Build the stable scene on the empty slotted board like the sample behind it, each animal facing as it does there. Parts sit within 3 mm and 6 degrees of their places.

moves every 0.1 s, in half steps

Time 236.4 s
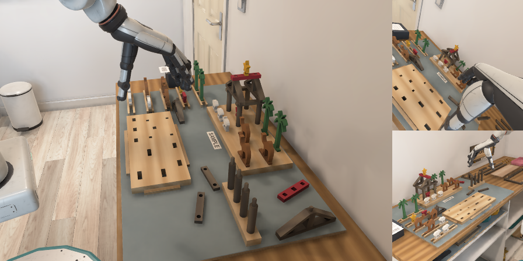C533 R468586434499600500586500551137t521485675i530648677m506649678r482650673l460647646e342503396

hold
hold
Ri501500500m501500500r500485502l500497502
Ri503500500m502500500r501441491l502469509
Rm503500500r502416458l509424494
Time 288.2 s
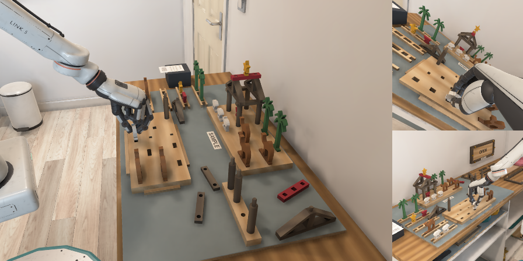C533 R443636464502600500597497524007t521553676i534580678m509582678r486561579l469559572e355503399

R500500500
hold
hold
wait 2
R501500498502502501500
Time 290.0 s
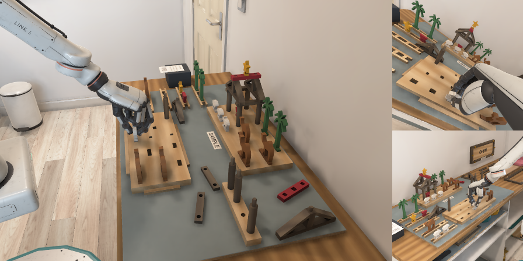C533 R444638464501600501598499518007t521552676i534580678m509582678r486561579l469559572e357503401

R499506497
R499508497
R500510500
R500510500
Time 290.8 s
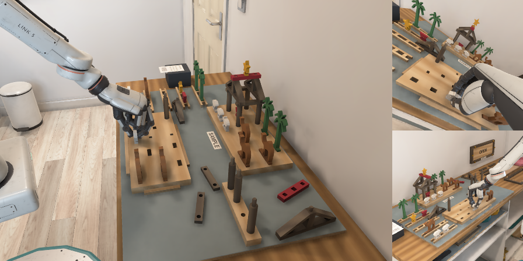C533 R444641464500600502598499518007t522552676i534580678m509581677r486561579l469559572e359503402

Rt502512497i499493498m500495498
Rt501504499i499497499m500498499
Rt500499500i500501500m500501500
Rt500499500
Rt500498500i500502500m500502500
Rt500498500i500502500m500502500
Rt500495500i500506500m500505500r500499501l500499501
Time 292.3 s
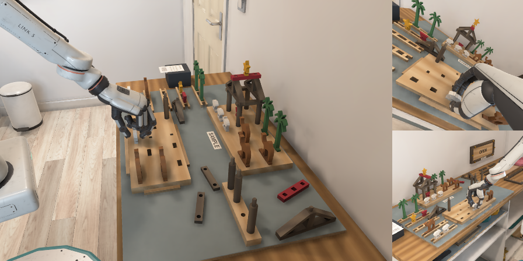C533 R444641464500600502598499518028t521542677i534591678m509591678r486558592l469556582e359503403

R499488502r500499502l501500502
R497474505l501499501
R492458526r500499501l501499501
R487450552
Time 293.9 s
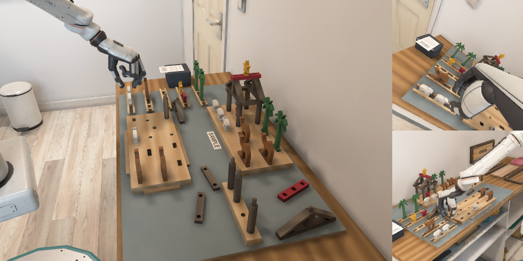C533 R424628534500600499597500523028t521542677i534591678m509591678r486557594l470555584e366511434

R487534543
R495532518
R499518502
hold
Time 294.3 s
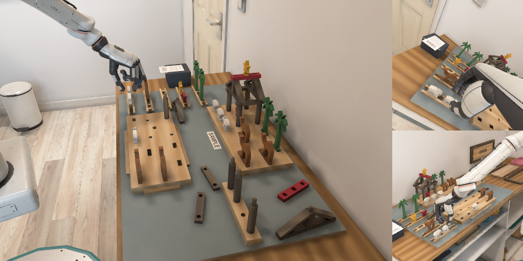C533 R423633538500600499597500524028t521542677i534591678m509591678r486557594l470555584e367515441

R500498496
hold
hold
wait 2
R500496496
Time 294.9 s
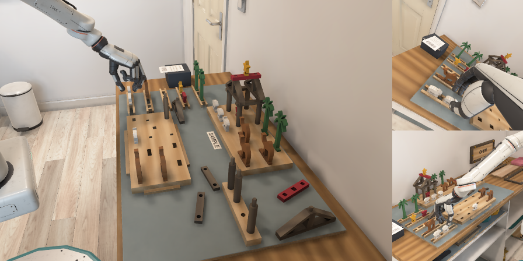C533 R423633538500600500597500524028t521542677i534591678m509591678r486557594l470555584e367515440

hold
hold
hold
R498508496500498500500
R498518496
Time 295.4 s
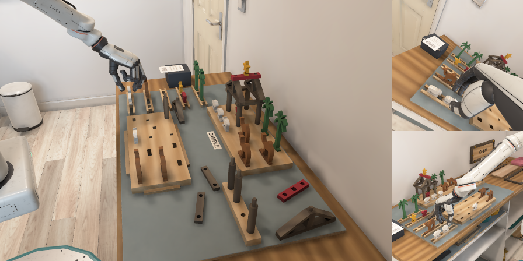C533 R423634538500600500597500524028t521542677i534591678m509591678r486557594l470555584e367515440

R498528496
R498532499t500503500i500496499m500498500
R499530497t500505500i500494499m500496500
R499520497i500494500m500496500
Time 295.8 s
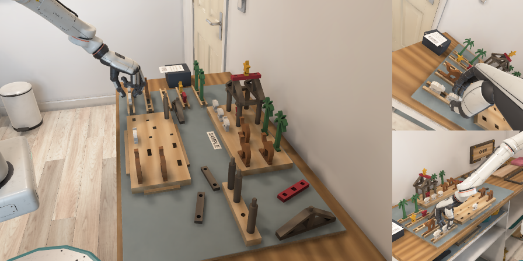C533 R422641538500600499597500525023t521544677i534588678m509589678r486557594l470555584e368517443

Rt500504500i500496500m500496500
R499500497t500504500i500496500m500496500
Rt500504500i500495500m500496500
R499498497t500504500m500496500
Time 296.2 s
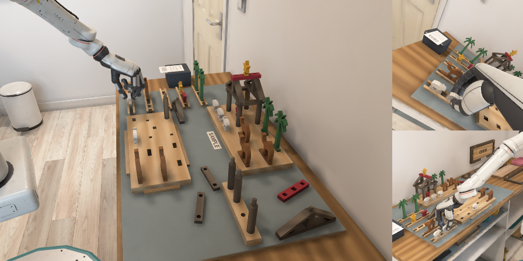C533 R422642538500600500597500525013t522549677i534582678m509584678r486557594l470555584e368517444

Rt500504500i500495500m500496500
R499496497t500499500i500499500m500495500
R499482497t500504499i499498499m500499499
R500464491t501510497i499496498m500498498r500501497l500501497
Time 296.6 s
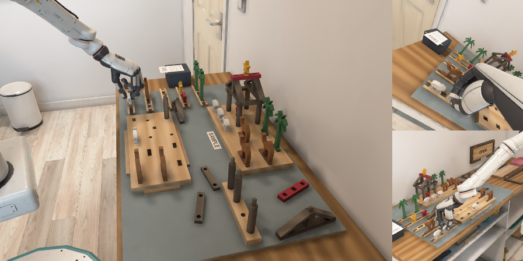C533 R422641537500600500597500525010t522549677i534580678m509580678r486557594l470555584e368517443

R507446472t501517495i498493498m500497498r500500496l501500496
R516440447i499493498m500495498r500500496l501501496
R523450423501500498500i498492497m499493497r500500496l501501496
R526468405r500500496
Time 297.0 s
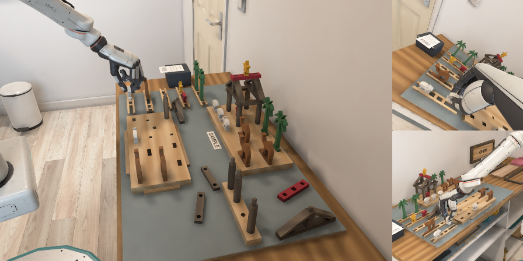C533 R426630527500600500597499525007t521552676i534580678m509582678r486557589l470557580e366510431

R530484393499500497500r500500496l500501497
R531496396r499501496l500501497
R527516407
R521532422r500501496l500501497
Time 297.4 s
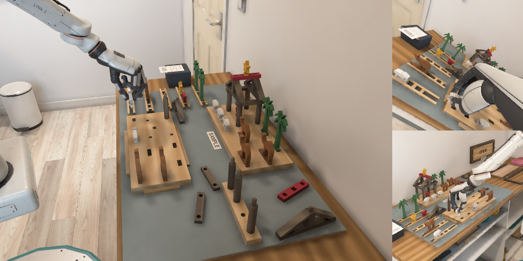C533 R432629506502600501597498525007t521552676i533580678m508582678r486558584l470558576e363505417

R513538452499502497500
R506532478r500501497l500501497
R501518494
R499504497500500500500r499502498
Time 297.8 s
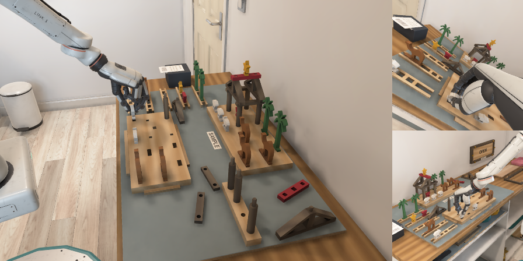C533 R434636499503600501597497524007t521552676i533580678m508582678r486559581l469559573e364505417

hold
hold
hold
R501500498
R501500498500502500500
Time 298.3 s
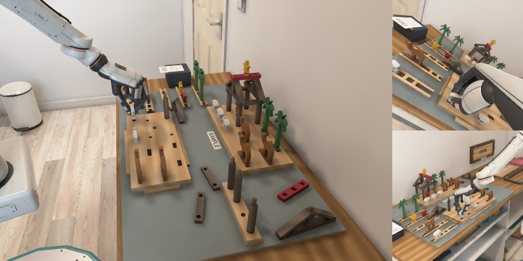C533 R434636499502600501597497524007t521552676i533580678m508582678r486560580l469559572e364505417

R501500498499504502500
R500500500499504502500
R500500500500504500500
R501500498500504500500
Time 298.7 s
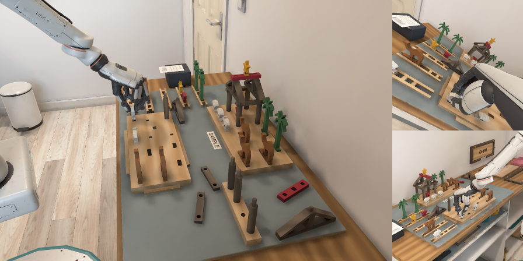C533 R434637500502600500598498521007t521552676i533580678m508582678r486560580l469559572e365506418

R501500498500504500500
R501500498500504500500
R499502497
R499504497
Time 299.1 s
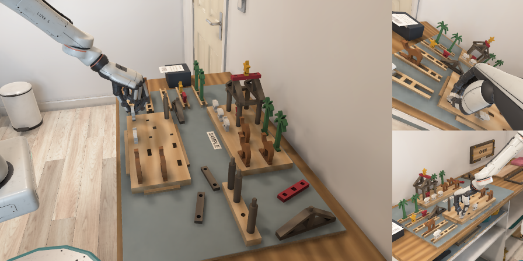C533 R434637500502600500598498519007t521552676i533580678m508582678r486560580l469559572e365506419

R499504497
R499504497
R499506497
R501508498
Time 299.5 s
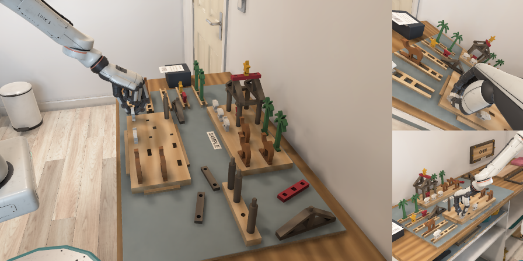C533 R434639500502600500598498519007t521552676i533580678m508582678r486560580l469559572e365506420

R501510498
R499510497
hold
R499498497
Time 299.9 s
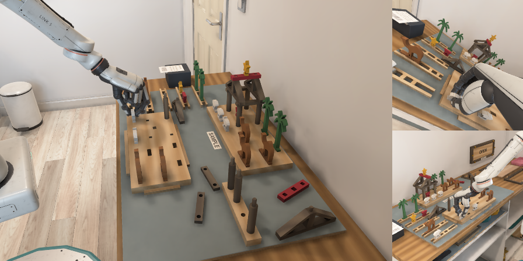C533 R434640499502600500598498519007t521552676i533580678m508582677r486560580l469559572e366507421

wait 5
Rr500501499
Rt501506498i500496499m500497499r500501500
Rt500499500i500501500m500501500r500499500
Rr500499500
Rt500499500i499502500m500502500
Rt500498500i500502500m500502500
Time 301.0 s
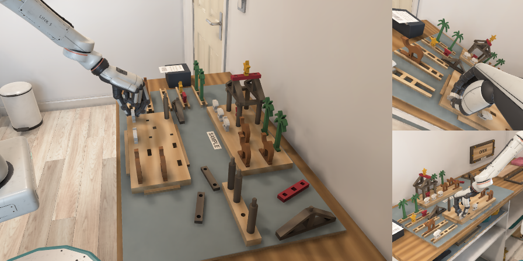C533 R434640499502600500598498519011t521550677i533582678m508584678r486559580l469559572e366507421

Rt500497500i500503500m500503500
Rt500492500i500509500m500508500r500498503l500499502
Ri500508500m500506500r500498509l501497508
Rl500498505
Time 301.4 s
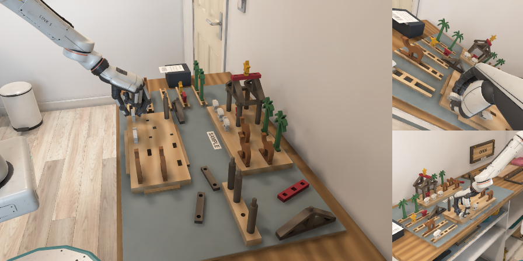C533 R434640499502600500598498519026t521543677i533590678m509591678r486557586l469557577e366507421

Rl502497505
Rr500500503l501498504
Rr500500503
Rr500500503
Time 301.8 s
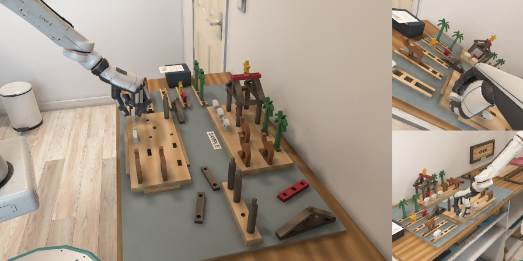C533 R434640499502600500598498519028t521542676i533591678m509591678r486557591l470555582e366507421

Rr500500503l500500502
R499488502r500500503
R502470505l500501502
R502454524497500501500
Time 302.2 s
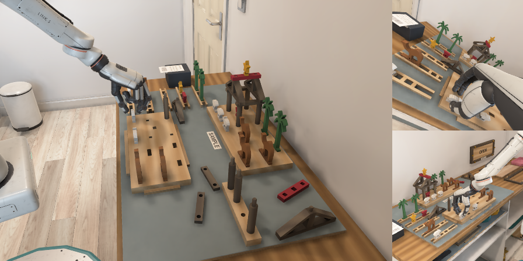C533 R435636501502600500598498519028t521542676i533591678m509591678r486557594l470555584e365506419

R503444548495498502500
R504446574493498501500
R506454595491496500500
R507466605489496499500
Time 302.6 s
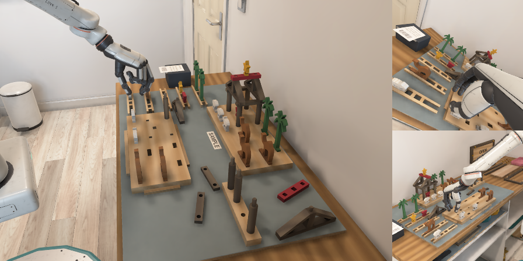C533 R435625518502600494598500521028t521542677i533591678m509591678r486557594l470555585e367508426

R508470608490496497500
R506472607492496498500
R508474608494496499500
R508488603494496499500
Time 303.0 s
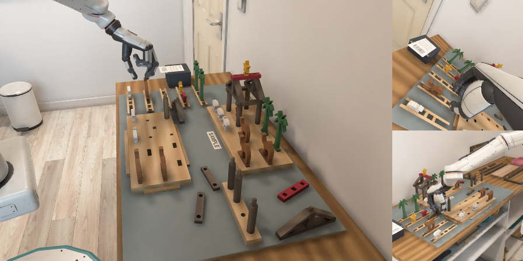C533 R437620542502599486597501523028t521542677i533591678m509591678r486557594l470555585e371518444

R506510591494496499500
R503524564497498498500
R504530530
R502520508
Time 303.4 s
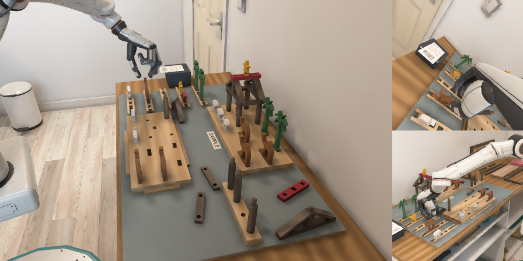C533 R437626554503598482597502524028t521542677i533591678m509591678r486557594l470555585e374529458

hold
R499498497
R499498497
hold
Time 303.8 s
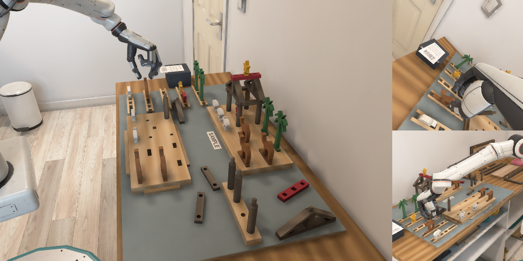C533 R437627554503598483597501525028t521542677i533591678m509591678r486557594l470555585e374529458

R499504497501500498500
R498514495
R498528495
R500538496i500499500
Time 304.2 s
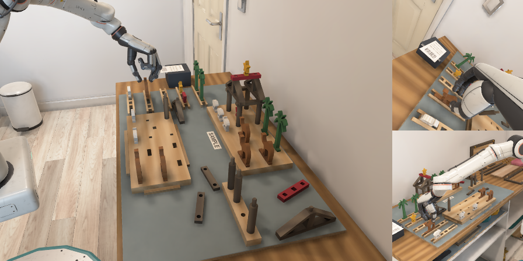C533 R437631553504598483597500525028t521542677i533591678m509591678r486557594l470555585e374530458

R499538497t500505500i500495500m500495500
R499530497
R499514497i500495500
R499502497t500504500i500495500m500495500
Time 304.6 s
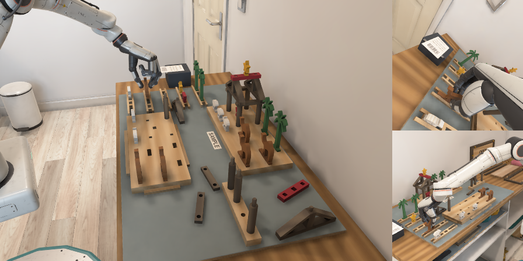C533 R437637553504598483597500524018t521547677i533586678m508586678r486557594l470555585e375532460

Rt500504500i500495500
Rt500504500i500495500m500495500
Rt500504500i500494500m500495500
Rt500499500i500497500m500495500
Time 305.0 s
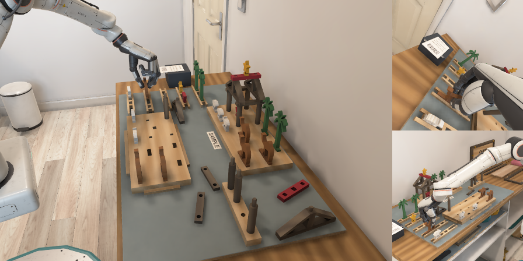C533 R437637553504599483597500525010t521550677i534580679m509580678r486557594l470555585e375532460

R499488497t500503499i500498499m500499499r500500499
R500472496t501510497i499497498m500498498r500500497l501500497
R502454480t502517495i499495498m500497497r500500496l501501496
R506442457t502516495i499494498m500495497r500500496
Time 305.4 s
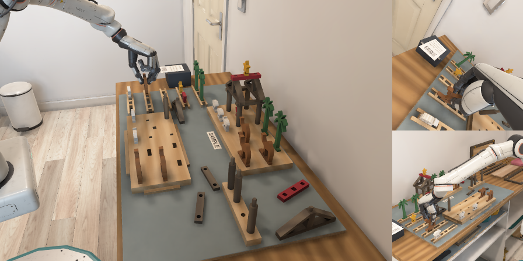C533 R438630551504599483597500525008t521552676i534580678m509581678r486557591l470556581e374529458

R512448431i499492497m500493497r500500496l501501496
R515464408500500500500t501513496r500500496
R518480395r500500496l501501497
R518490391498500499500r500501496l500501497
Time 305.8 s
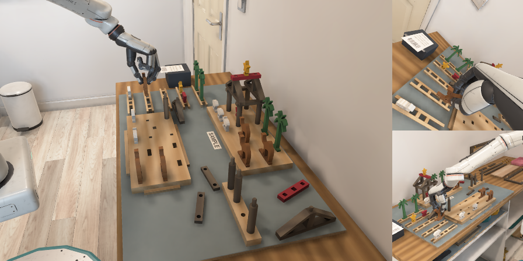C533 R442624531505599484597499525007t521552676i534580678m509581678r486557586l470557577e372518443

R518494391498500499500
R518494391r499501496l500501497
R519494393
R519496393498500499500r499501497l500501497
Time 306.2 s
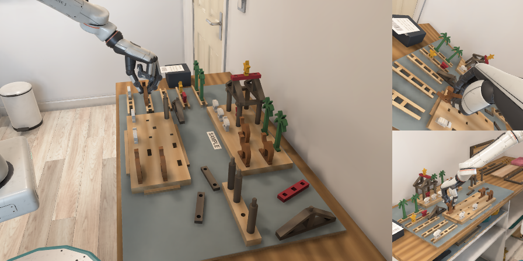C533 R446623508505599484597499525007t521552676i534580678m509581678r486558582l470558574e369509427

R518496391
R518494391r500502498l500501498
R518494391
R518494391
